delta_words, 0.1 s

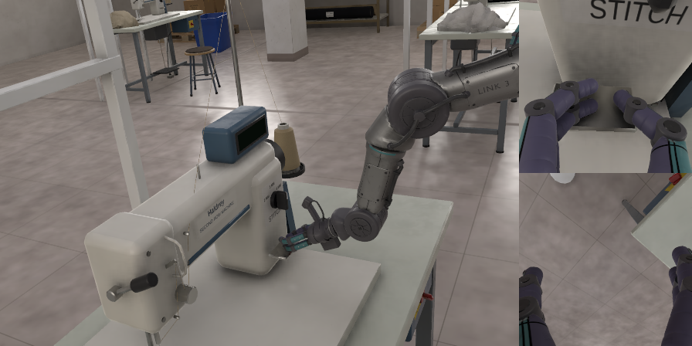R 515 241 1020, 0 100 0, -96 0 -29, 83, tips 0 -50 96, 8 49 97, -8 49 97. L -1 515 844, -79 43 44, 49 1 87, 10, tips 0 11 96, 8 -10 96, -8 -10 95. Camera 1371, -4 40 91, 99 11 0

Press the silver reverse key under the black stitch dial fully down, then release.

R left 2 away 1 tipaway 0 L right 2 down 1 tipright 1 open 7t500505500i500495500m500493503
